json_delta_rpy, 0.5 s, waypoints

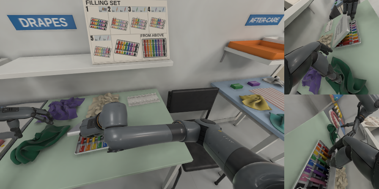R 417 154 900, 38 4 -92, 5 100 7, 7, tips 17 29 123, 25 62 125, 6 44 75, -13 41 67. L 478 429 911, -1 -1 -100, -58 82 0, 94, tips 17 9 123, 29 -102 125, 6 -102 125, -18 -102 121. Base. Head -8 38. Camera 135 -12 1321, 78 -11 -62, -14 -99 0

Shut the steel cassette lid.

{"right": {"position": {"x": -6.7, "y": -0.7, "z": -11.6}, "grip": 0.00, "thumb": {"thumb_x": -0.5, "thumb_y": 2.8, "thumb_z": 0.2}, "index": {"index_x": -0.6, "index_y": -1.2, "index_z": 0.0}, "middle": {"middle_x": 0.0, "middle_y": 0.1, "middle_z": -0.1}, "ring": {"ring_x": 0.0, "ring_y": 0.1, "ring_z": 0.4}}, "left": {"position": {"x": 0.1, "y": 0.1, "z": -0.1}, "thumb": {"thumb_x": 0.1, "thumb_y": 0.2, "thumb_z": 0.5}, "index": {"index_x": 0.1, "index_y": 0.1, "index_z": 0.0}, "middle": {"middle_x": 0.0, "middle_y": -0.3, "middle_z": 0.0}, "ring": {"ring_x": -0.2, "ring_y": -0.2, "ring_z": 0.0}}, "head": {"pan": 0.0, "tilt": -0.1}}
